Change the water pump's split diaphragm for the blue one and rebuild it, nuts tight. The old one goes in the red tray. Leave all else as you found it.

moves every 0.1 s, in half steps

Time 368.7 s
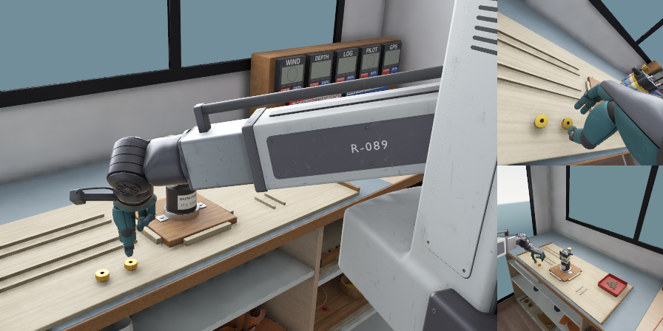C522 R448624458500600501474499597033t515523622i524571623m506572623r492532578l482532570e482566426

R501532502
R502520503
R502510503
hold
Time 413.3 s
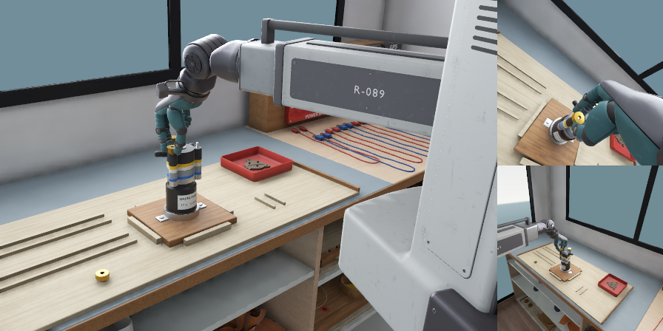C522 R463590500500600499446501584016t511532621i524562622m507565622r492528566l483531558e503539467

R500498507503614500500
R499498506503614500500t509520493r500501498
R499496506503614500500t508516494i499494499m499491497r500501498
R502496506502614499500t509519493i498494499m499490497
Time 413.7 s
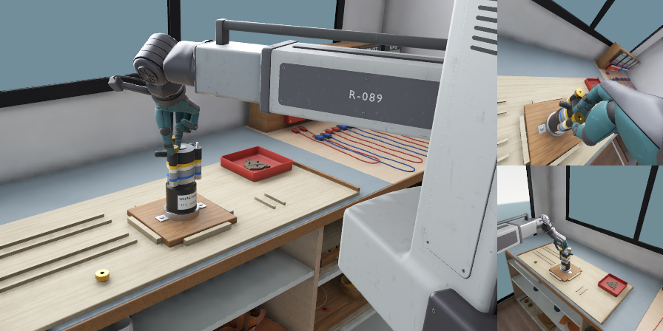C522 R462590500499600500524500597015t511532621i524560622m506565623r492528564l483531556e485539461

R504498505502612499500t510520492i498493498m499489496
R504498505499612498500
R501498504499606498500t512520492i498491497m500491496
R499498506499568498500
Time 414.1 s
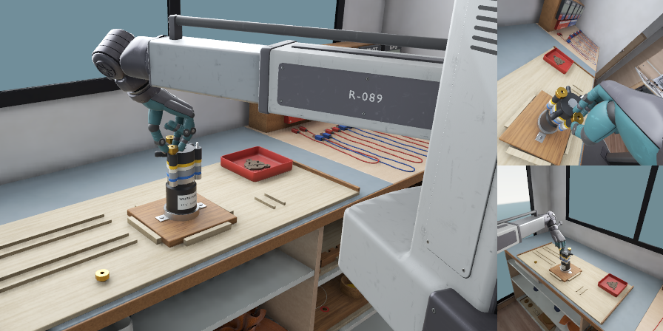C522 R463590501500600501584500554015t514532621i524561622m506565623r492529564l483532556e465539469

R502498503499526498500
R504498502497506500500i498493498m499488495
hold
Rt507515495i499495499m499491497
Rt502505498i500498499m500497499
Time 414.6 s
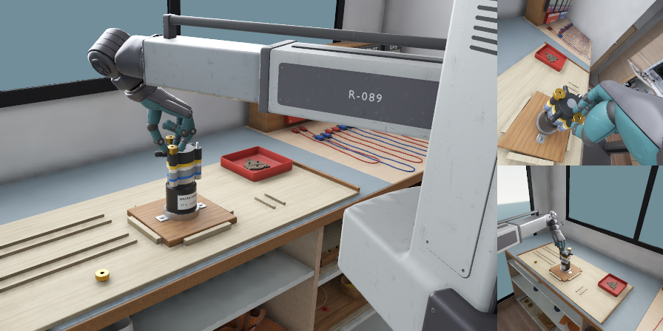C522 R463590501500600501587500550016t513532621i524561622m506565623r492529564l483532556e462539472

Rt500499500i500501500m501501500r500499500
Rr500500501
Rt501500500m501501500r500500499
R501500502498496501500t501500500i500501500m500502500r500500499
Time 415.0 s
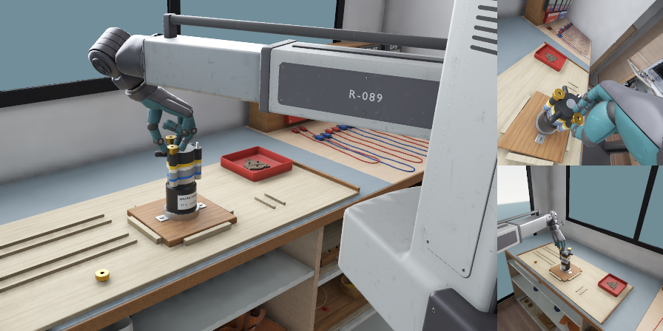C522 R463590501500600500587500550020t512530622i524562622m507566623r492528565l483531556e462539472

R501500502500484500500t501498500i500503500m500504500r500501500
R500500500500448500500t501497500i500504500
R500500500498412501500t501497499i500503500m500501500
R503500500499392498500t501498500r500500503l500499504
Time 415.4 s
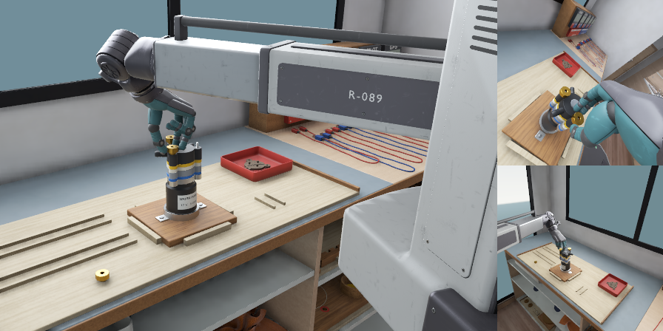C522 R463590501500600500564500577026t513527622i524566622m507570623r492529565l483532556e470539466

R503500500500388500500t501499500i500501500r499501507l500499507
R503500500500388500500i500502501l499500506
R503500500500396500500t501500500l499501508
R501500502501434502500r500501503l500501506
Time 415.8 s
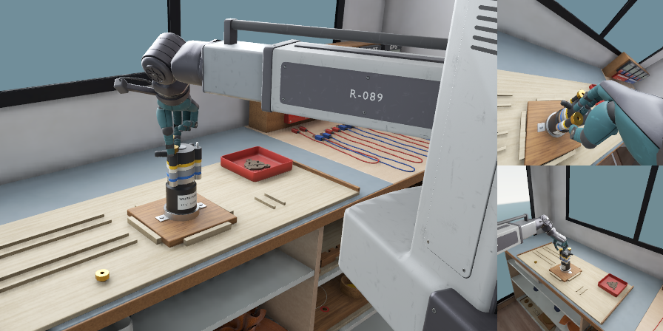C522 R463590500501600500491500600027t514526622i524568623m507569623r491530572l482531564e490539461

Rr500501503l500501504
R501500502r500501503l500501502
Rr500501503l500501502
Rl500501503
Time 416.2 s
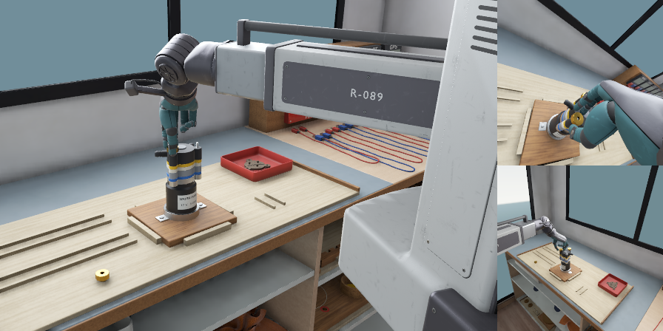C522 R463590500500600500480500598027t515526622i524568623m507569623r492531577l482532568e493539461

Rr500500502l500500502
hold
R502500503498498501500l500500501
hold
R502500503500500500500
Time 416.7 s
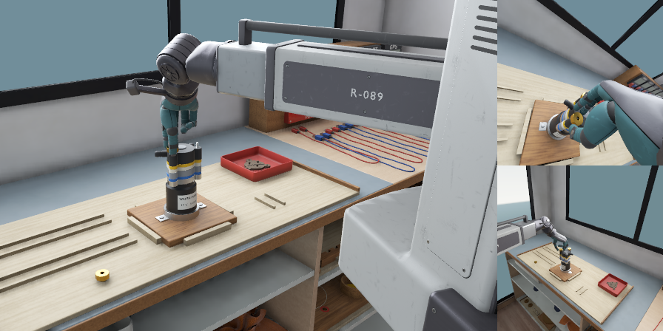C522 R463590501500600500479500598027t515526622i524568623m507569623r492531578l482532570e494539461

hold
hold
hold
hold
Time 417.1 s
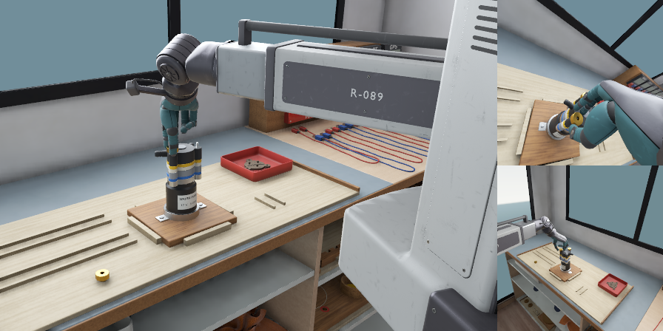C522 R463590501500600500480500598027t515526622i524568623m507569623r492531578l482532570e493539461

hold
hold
R500500500t500502500i500495499m500497500
R500500500500502500500t500504500i500493499m500495500
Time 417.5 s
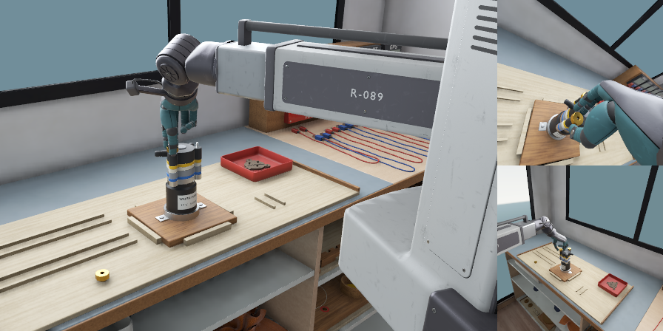C522 R463590500500600500480500598025t515527621i524566623m507568623r492531578l482532570e493539461

Rm500495500
R501500502500504500500t500504500m500495500
R501500502500506500500t500503500m499500500
R501500502500506500500t501503499i499500500m499497499
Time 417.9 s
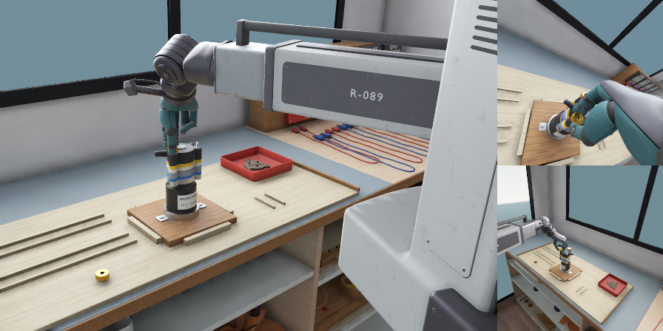C522 R463590500500600501483499599019t515530622i524562623m506566624r492531578l482532570e492539461

R501500502498510501500t502511496i498496499m499493497r500499497l501499497
R501498502498520501500t502518493i498492498m500489495r500499496l502499496
R500498503500546500500t502518493i498491497m500489495r500499496
R501498504500572500500t503518494i499490498m500489496r500499496l502500496
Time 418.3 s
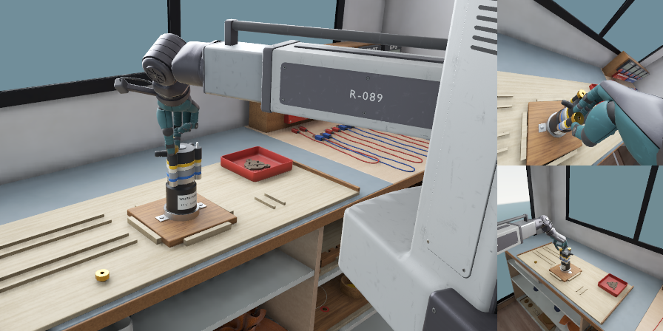C522 R462590500500600500507500600016t512532621i524561622m506564623r492530575l483531566e488539460

R501498504500586500500r500499496l502499496
R502498503500590500500t508518494m499488496r500499496
R502498503500590500500t509519493r500499496l501499496
R504498502499582498500
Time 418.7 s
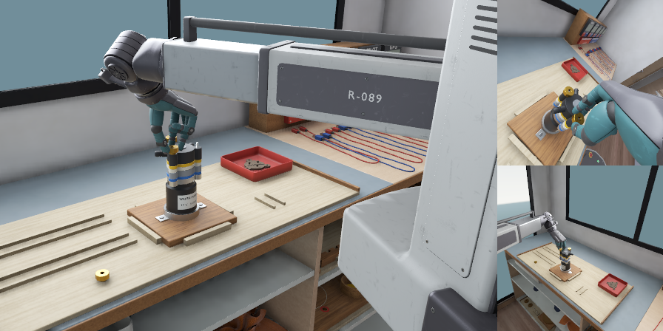C522 R462590501499600500566500575014t512532621i524558622m506565624r492529571l484530561e471539465

R504498499499552498500t506516494i498496499r500499496l500500497
R503498500499520498500t507514495i498497499m500490496r500499496l500500498
Rt508511496i498498499m500491496r500499496
Rt509510497i498498500r500500496l500501498
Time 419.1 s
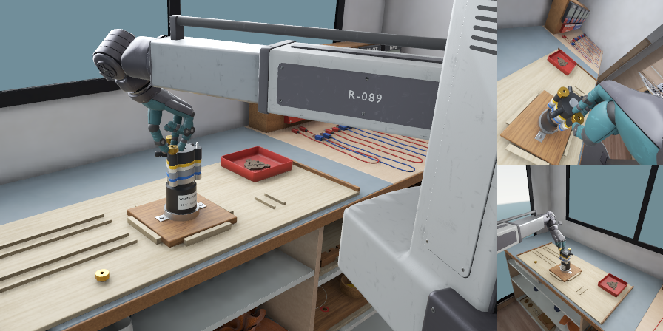C522 R462590501500600500577500564015t512532621i524560622m506565623r492528567l483530558e466539469

Rt506507498i499498499m500493497r500500498
Rt501503499i500499499m500497499r500500501l500500501
Rt498500500i500499500m500501500l500500501
hold
Rt499500500i499500500m500501500l500500501
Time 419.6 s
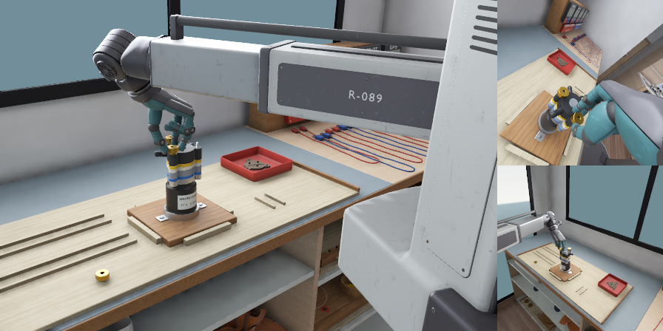C522 R463590501500600500577500564018t511530621i525561623m506567624r492528568l483531558e466539469

R503500500500500500500t500499500i499501500m500501500
Rt500497500i499503501m500503500
R503496500t502493500i499509501m500506500r500501503l500500502
R503488500t503493500i499512499r499502505l500501505
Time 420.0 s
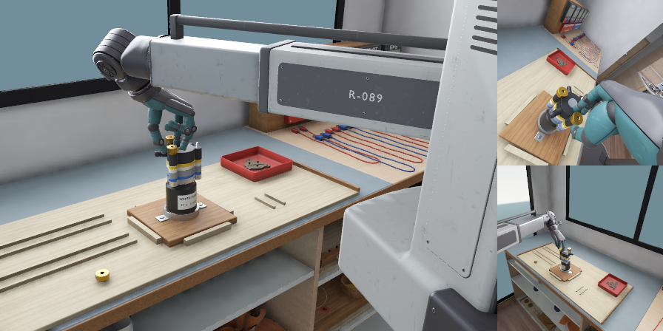C522 R463590501500600500577500564028t512526622i524567623m506571624r492528569l483530560e466539469

R501476502t503496500m500502499r499501504
R501466502i500503499r499502506l499501507
R496454495500496500500t501500500i500499500r500501503l500500503
R490448480500490500500r500501503l500500502
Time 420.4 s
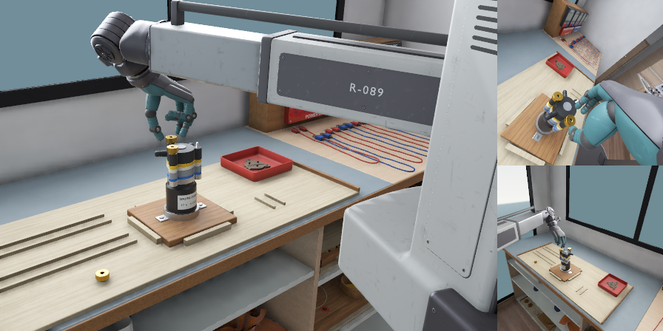C522 R462581500500600500576500565033t514523621i523572623m506572623r491530575l482531566e466533468

R478470452498480501500r500501503l500501502
R466500429498470501500l500501505
R460526420500462500500
R461542422500458500500t501500500
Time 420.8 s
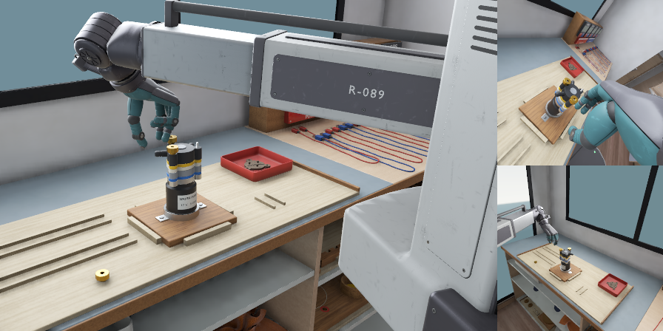C522 R455582485500600500559500581033t514523622i523572623m506572623r491531579l482532570e465532453

R464550427500456500500
R466554429498452501500
R466558433498452501500r500500499
R469562436498452501500
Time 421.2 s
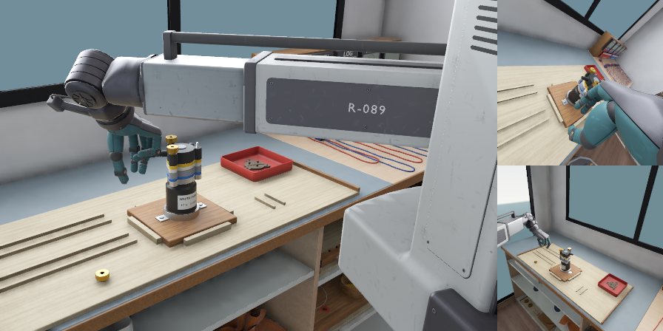C522 R447594469500600501528499596033t515523622i523572623m506572623r491531579l482532570e467542437

R470564438498452501500
R471568439498452501500
R471574442498454501500
R473578446498456501500
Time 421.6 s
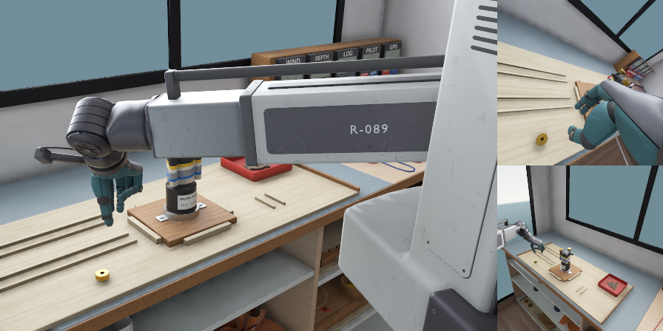C522 R441609456500600500494500600033t515523622i523572623m506572623r491531579l482532570e470554425

R476578453498464501500
R481574464498470501500
R489562478498478501500
R496548491498488501500
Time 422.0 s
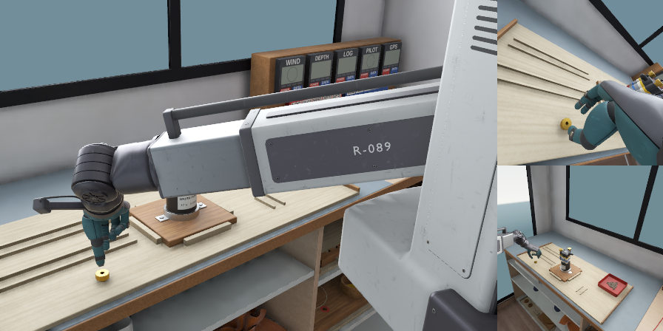C522 R438624449500600500474500597033t515523622i523572623m506572623r491531579l482532570e472566420

R498532497500494500500
R500520500
R501510502
hold
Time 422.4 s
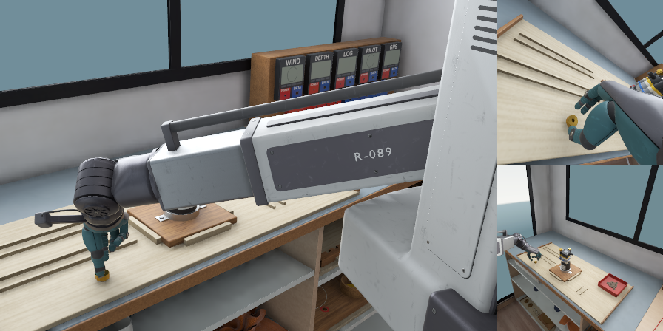C522 R437628448500600500473500596033t515523622i523572623m506572623r491531579l482532570e472571419

hold
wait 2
R501508504t500502500i500498500m500498500
R501516504t500503500i500499500m500499500
R501520502t501510498i500496500m500495499r500499496l500500498
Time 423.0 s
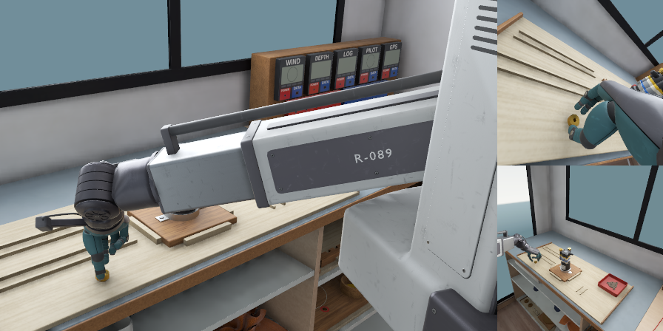C522 R437630448500600500473500596030t515526621i523571623m506570623r491531579l482532570e472572419

R501520502t500501500i500499500m500499500r500500499l500501501
R501516502t500504500i500498500m500498500r500500499l500500501
R500510503t499496501i500501500m500501501r500500501
R501506502l500500501
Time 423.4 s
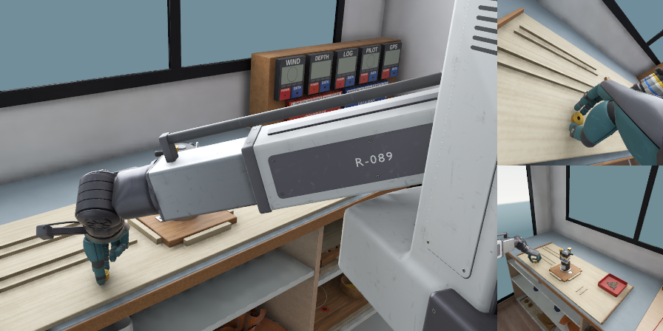C522 R437633448500600500473500596026t515528621i523569623m506569623r491531578l482532570e472575419

R501504502
hold
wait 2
Rt500503500i500498500m500496500
Rt500504500i500496500m500494500
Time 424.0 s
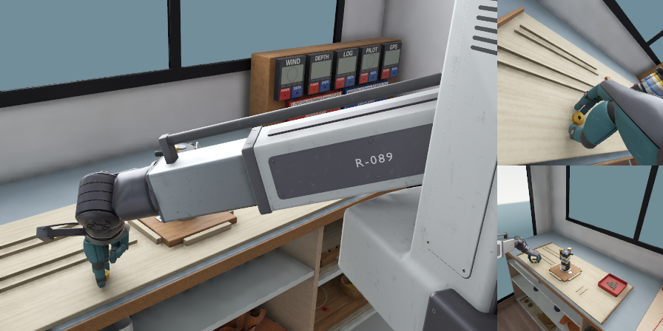C522 R437634448500600500473500596028t515526622i523569623m506569623r491531579l482532570e472576419

Rt500504500
Rt500504500i500496500m500495499
Rt500501500i500496500m500499499
Rt500499500i500496500
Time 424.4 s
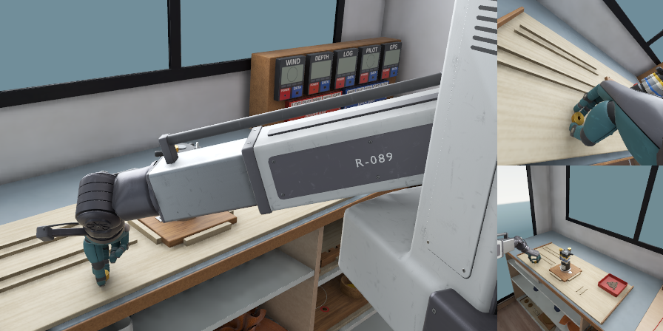C522 R437634448500600500473500596020t515529622i523564623m506564623r491531579l482532570e472576419

Rt500503499i500500499m500498499r500500499
Rt501509497i500498499m500494498r500499497l501500498
R501498502t501515496i499496499m500492498r500499496l501499496
R501494502t501514495i499495499m500491497r500499496l502499496
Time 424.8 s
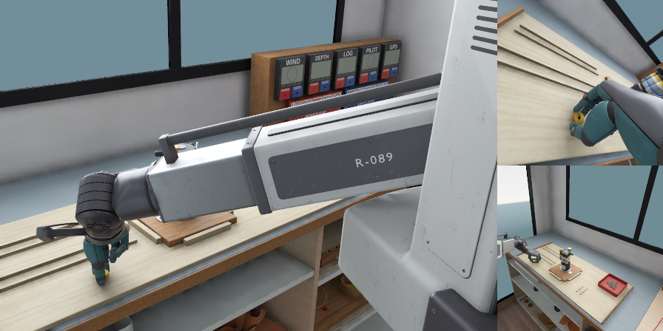C522 R437634448500600500473500596017t515531621i523563622m506564623r491531577l482532568e472576419

R502484503t501513496r500499496l502499496
R502472503498498501500i499494499m500490496r500499496l502500496
R502458506498490501500t500508498i500497499m500492497r500499496l501499496
R504442509500484500500r500499496l501499496
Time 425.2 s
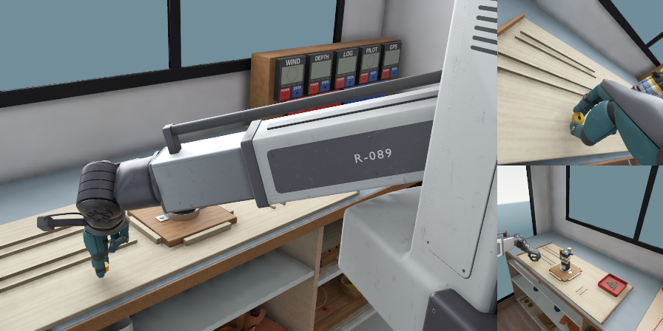C522 R437628449500600500470500595016t516532621i523562623m507564623r492530573l484531563e473571420

R509424516500474500500r500499496l500499497
R515412524500466500500t500510497r500499496
R523404535500456500500t500512496m499492497r500499496l500501498
R531404547499448498500t501513496i499496500m499491497r500499496
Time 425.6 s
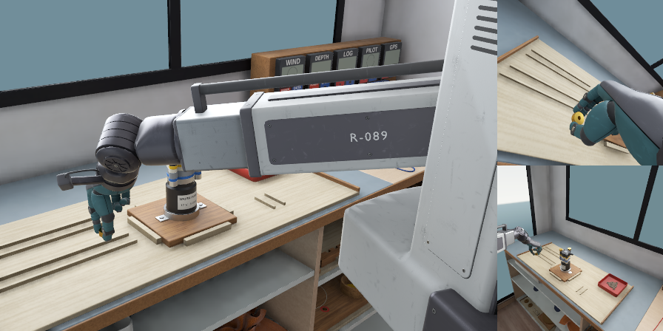C522 R440611453500600500448500585017t515531622i523562622m507564623r492528569l484530559e482556426

R537408557499442498500t501514495i499496499r500500496l500501499
R540416565500438500500i499495499m500490497l500501499
R544424572500436500500m500490496r500500497
R548432576500436500500r500500497
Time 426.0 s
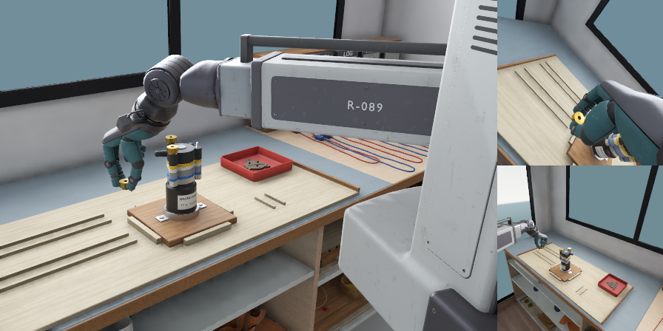C522 R448592466500600500417500555016t516532621i523562622m507564623r492528566l483531557e496541444

R551440581500436500500
R551448584500436500500
R554454589497438500500
R557462592497440500500
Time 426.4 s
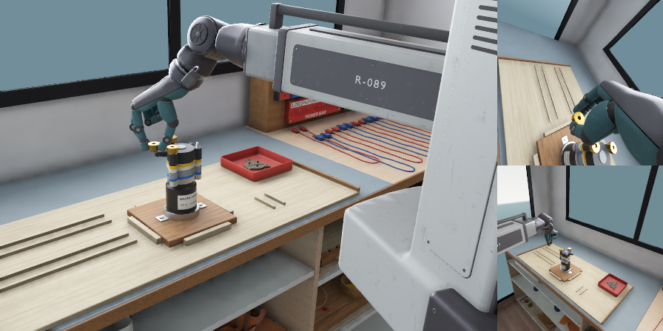C522 R459581483500600500401500513016t516532621i523562622m507564623r492528565l483531556e506532468

R559470595500442500500
R560482597500446500500
R556496591499456498500
R549510578499468498500
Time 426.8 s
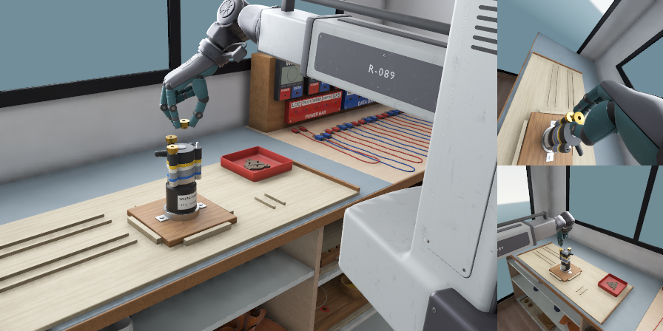C522 R471576503499600500403499475016t516532621i523562622m507564623r492528565l483531556e513528495

R533524553500478497500
R519532530500488497500
R509530513t500512496i500496499r500501498
R504520505t499509497i500497499m499492497
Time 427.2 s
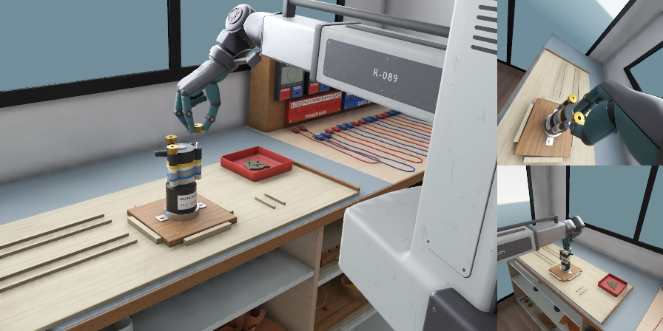C522 R475582510500600500406500465016t516532622i523562622m507564623r492528565l483531556e515533504

R501510502500500500500
hold
Rt500509497
hold
hold
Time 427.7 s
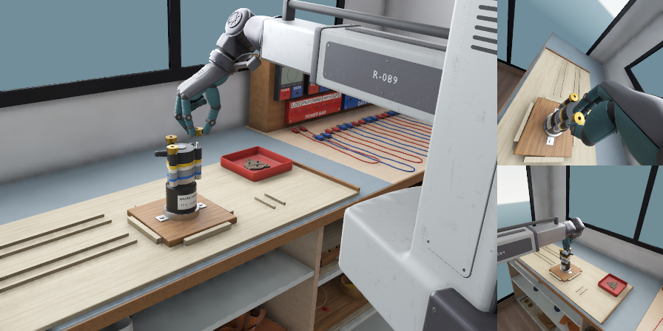C522 R475583510500600500406500465016t515531622i524562622m506563623r492529564l483531556e515534504

R503508500
R504516499
R503516500
R501512502
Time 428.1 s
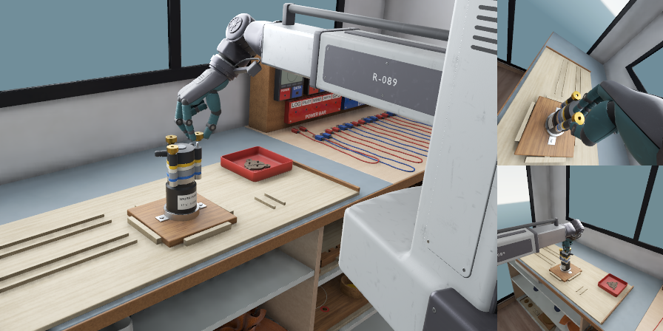C522 R475586510500600500406500465016t515531622i524562622m506563623r492529564l483531556e515536504

R500510503
R498508504
R498506504
R500506503
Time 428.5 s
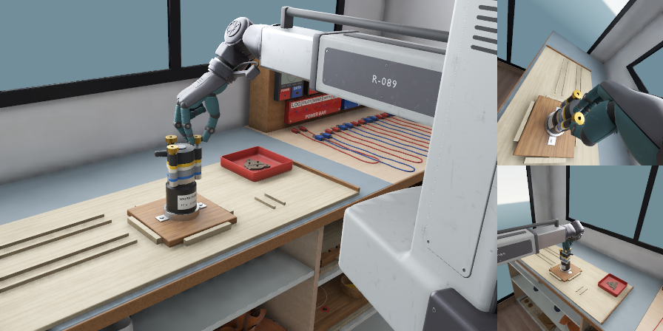C522 R475588510500600500406500465016t515531622i524562622m506563623r492529564l483531556e514537504

R501506502
R501508502
hold
Rt501511497
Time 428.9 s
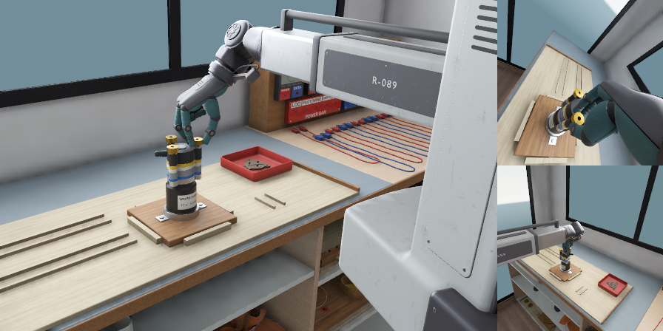C522 R475589510500600500406500465016t515530622i524561622m506563623r492529564l483531556e514539504

Rt501513496
Rt500511497i500499500m500494498
R501500502t500512497i499498500m500493498
R501502502500506500500t500514496i499497500m500492497
R501504502500514500500t500515495i499496499
R501504502500528500500m500491496
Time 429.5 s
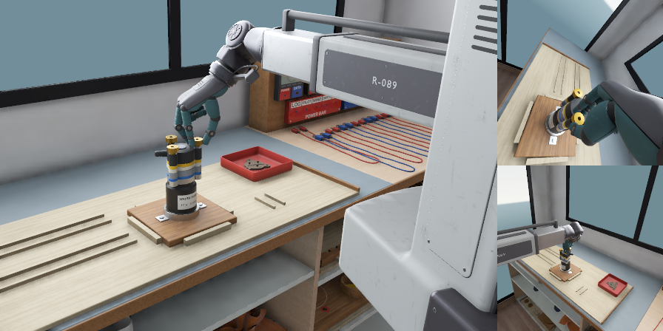C522 R475589510500600500404500471016t515530622i523561622m506563623r492529564l483531556e515539503

R500504503500546500500t501515495
R500506503502576499500
R500504503502604499500
R500504503503618500500
